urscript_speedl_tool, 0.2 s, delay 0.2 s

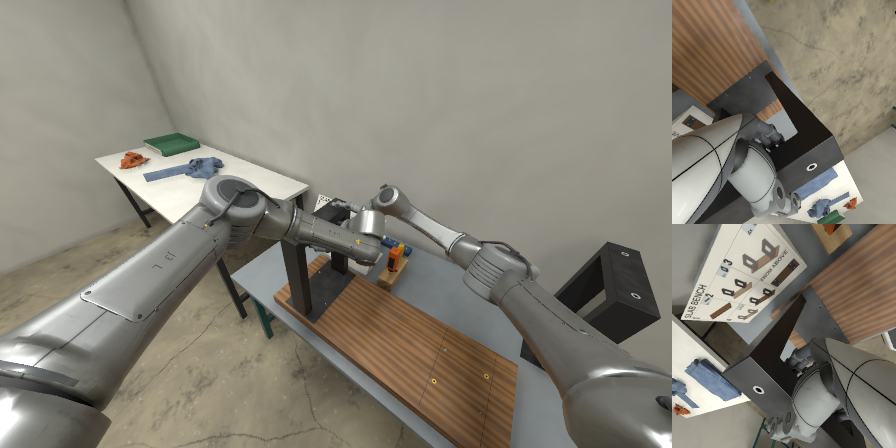R -6 479 685, -93 1 38, 1 100 0, 65, tips 12 12 134, 25 92 135, 7 94 135, -11 96 131. L -87 476 575, -82 -1 58, 0 -100 0, 65, tips 12 -13 134, 25 -94 135, 6 -94 135, -11 -97 131. Base. Head -2 37. Camera 1572, 0 61 79, 100 0 0

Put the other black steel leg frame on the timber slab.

speedl(in_tool([-0.009, 0.010, -0.086, 0.00, 0.00, 0.00]), a=5) # right
rq_move(102) # right
set_thumb([0.000, 0.000, 0.000]) # right
set_index([0.000, 0.000, 0.000]) # right
set_middle([0.000, 0.000, 0.000]) # right
set_ring([0.000, -0.013, 0.000]) # right
speedl(in_tool([0.002, -0.001, -0.084, -0.03, 0.02, 0.00]), a=5) # left
rq_move(101) # left
set_thumb([0.000, 0.000, 0.000]) # left
set_index([0.000, 0.007, 0.000]) # left
set_middle([0.000, 0.000, 0.000]) # left
set_ring([0.000, 0.013, 0.000]) # left
set_base([0.000, 0.000, 0.00])
set_head([0.00, 0.00])
